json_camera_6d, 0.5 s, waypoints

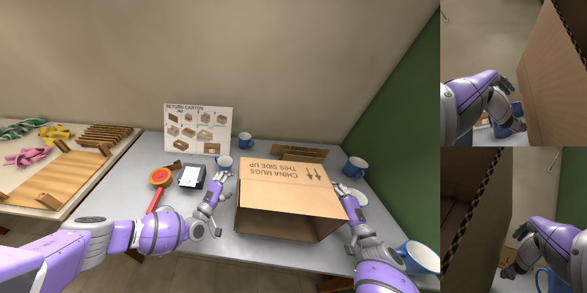R 428 197 603, -28 -16 95, 15 -98 -12, 75, tips 15 2 125, 21 92 125, 4 92 125, -12 93 121. L 42 166 639, 63 -9 77, 1 99 10, 74, tips 15 -2 124, 21 -91 125, 4 -91 125, -12 -92 121. Base. Head 7 41. Camera 1437, 0 -75 -66
{"right": {"position": [0.428, 0.197, 0.603], "rotation": [-0.950, -0.106, -0.294, 0.148, -0.981, -0.125], "gripper": 0.075, "thumb": [0.015, 0.002, 0.125], "index": [0.021, 0.092, 0.125], "middle": [0.004, 0.092, 0.125], "ring": [-0.012, 0.093, 0.121]}, "left": {"position": [0.042, 0.166, 0.639], "rotation": [0.776, 0.057, -0.629, 0.011, 0.995, 0.103], "gripper": 0.074, "thumb": [0.015, -0.002, 0.124], "index": [0.021, -0.091, 0.125], "middle": [0.004, -0.091, 0.125], "ring": [-0.012, -0.092, 0.121]}, "base": [0.000, 0.000, 0.000], "head": [0.131, 0.720]}

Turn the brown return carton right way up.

{"right": {"position": [0.428, 0.198, 0.603], "rotation": [-0.950, -0.106, -0.293, 0.147, -0.981, -0.123], "gripper": 0.075, "thumb": [0.015, 0.002, 0.125], "index": [0.021, 0.092, 0.125], "middle": [0.004, 0.091, 0.125], "ring": [-0.012, 0.093, 0.121]}, "left": {"position": [0.042, 0.167, 0.640], "rotation": [0.777, 0.055, -0.627, 0.010, 0.995, 0.100], "gripper": 0.074, "thumb": [0.015, -0.002, 0.124], "index": [0.021, -0.091, 0.125], "middle": [0.004, -0.091, 0.125], "ring": [-0.012, -0.092, 0.121]}, "base": [0.000, 0.000, 0.000], "head": [0.131, 0.720]}
